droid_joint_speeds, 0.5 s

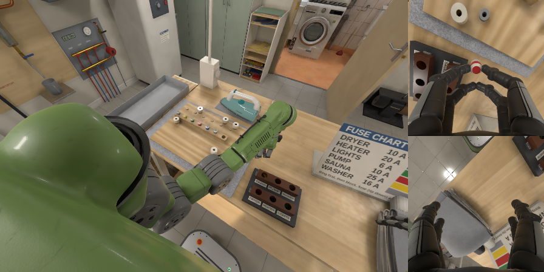R joints 29 -7 88 35 113 156 29, 468 -413 205, 0 1 -100, 58 81 1, 126, tips 18 -74 147, 18 74 147, -18 74 147, -18 -74 147. L joints -15 13 46 52 122 144 -15, 567 71 121, 0 1 -100, 89 46 0, 16, tips 18 16 147, 18 -16 146, -18 -5 143, -18 7 144. Torso joints 814. Base. Head 37 53. Camera 94 44 767, 48 37 -80, 60 -80 0

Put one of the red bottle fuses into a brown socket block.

[0.00, 0.00, 0.00, 0.00, 0.00, 0.00, 0.00, 0.00, 0.000, 0.000, 0.000, 0.000, 0.000, 0.000, 0.000, 0.000, 0.000, 0.000, 0.000, 0.000, -0.44, 0.28, -0.31, -0.01, 0.07, -0.09, 0.59, 0.99, 0.000, 0.004, 0.001, 0.000, -0.007, 0.004, 0.000, -0.007, 0.003, 0.000, 0.006, 0.002, 0.000, 0.000, 0.000, 0.000, 0.00, 0.00]
